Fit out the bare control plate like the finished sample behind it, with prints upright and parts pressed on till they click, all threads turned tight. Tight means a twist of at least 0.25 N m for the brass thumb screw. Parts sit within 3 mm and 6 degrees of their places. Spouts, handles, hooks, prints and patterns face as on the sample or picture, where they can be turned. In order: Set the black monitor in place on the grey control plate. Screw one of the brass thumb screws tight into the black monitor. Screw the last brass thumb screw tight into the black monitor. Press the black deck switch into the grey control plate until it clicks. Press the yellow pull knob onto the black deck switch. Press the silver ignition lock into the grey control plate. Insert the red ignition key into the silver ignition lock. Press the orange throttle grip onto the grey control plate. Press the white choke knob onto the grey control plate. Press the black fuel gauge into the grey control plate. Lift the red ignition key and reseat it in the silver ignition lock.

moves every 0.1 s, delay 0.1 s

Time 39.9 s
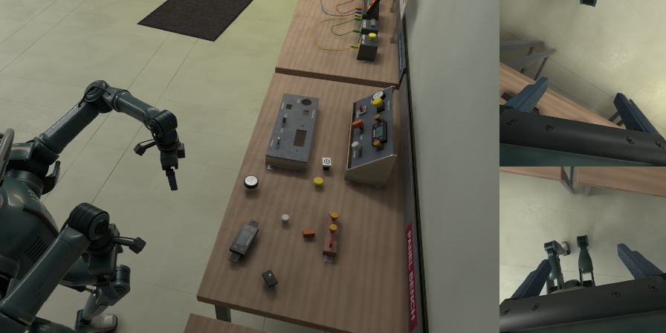C548 R418719358499600500513500401110e381678294 L438738455500600500487500599110e379695500

hold
B502501498
B507505494
B514509489
B521514483
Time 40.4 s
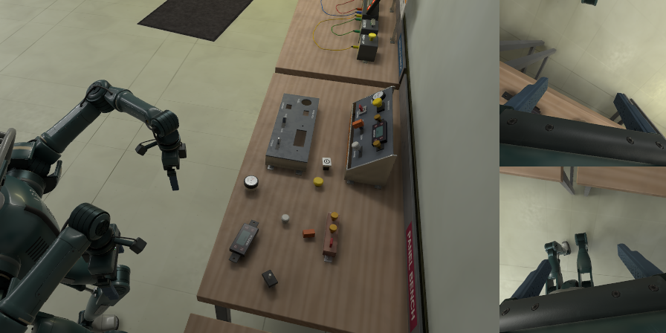C548 R419718359500600500511500401110e382678296 L441738455500600500488500599110e384695502

B528518478
B534522473
B539525468
B544528464
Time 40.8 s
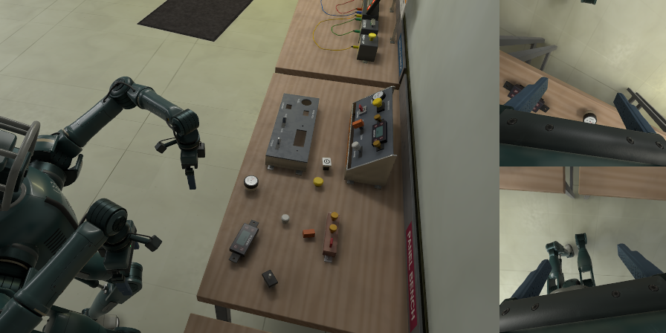C548 R429719362499600500503500400110e387678302 L459738456500600500496500600110e405695507

B548531461
B551533459
B554534457
B556534456
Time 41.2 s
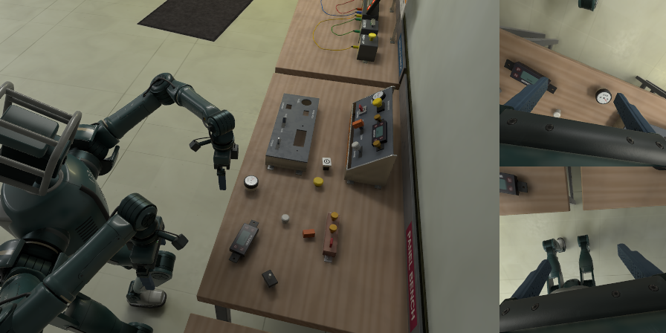C548 R445718365499600500491500400110e396678310 L486738455500600500509500600110e439695512

B556534455
B556535454
B554534456
B553533457
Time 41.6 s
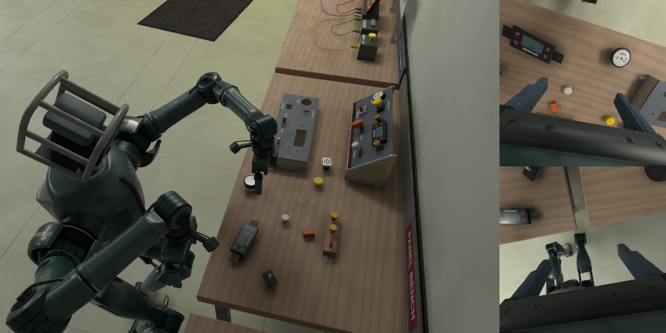C548 R463718365499600500477500403110e406678318 L515738449500600500522500597110e476695512

B550531460
B546529463
B540526467
B535523471
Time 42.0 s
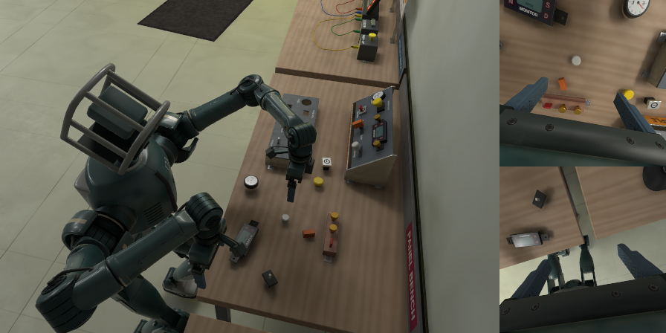C548 R477719364499600500467500406110e416678324 L539739442500600500533500594110e507695508

B530519476
B523515481
B516511487
B510507492
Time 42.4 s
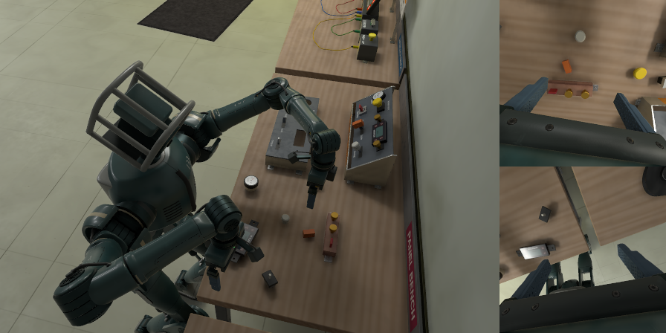C548 R485719363499600500461500408110e421678326 L552739436500600500539500592110e524695505

hold
hold
hold
hold
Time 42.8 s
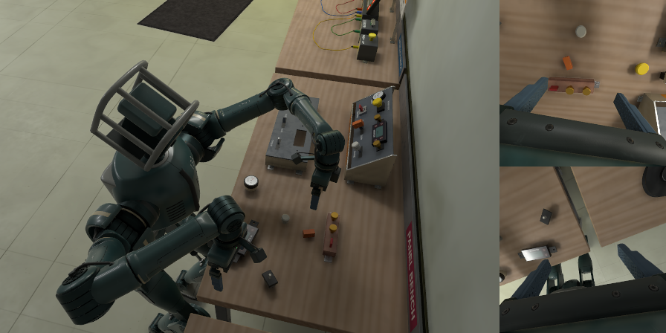C548 R485718363499600500460500408110e422678327 L552738436500600500539500592110e525695505

hold
R495501494 L494503498500495500462
R489501486 L487506496500490500500
R481502476 L478509493500484500500
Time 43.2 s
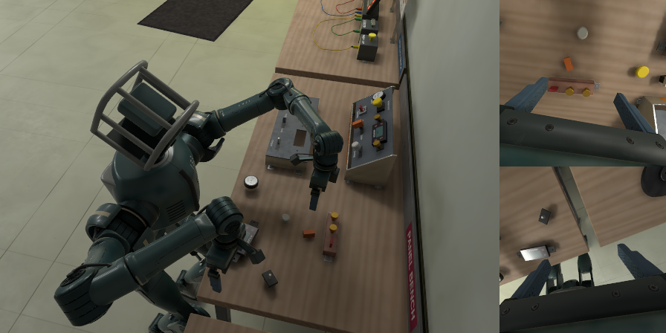C548 R483719360499600500461500408110e419680325 L550740435500600500533500595100e525695505

R475503468 L471512490500478500500
R469504461e465523484 L463516488500472500500
R467504458e463526486 L459519486500468500500
R468504460e467528488 L457520486500466500500
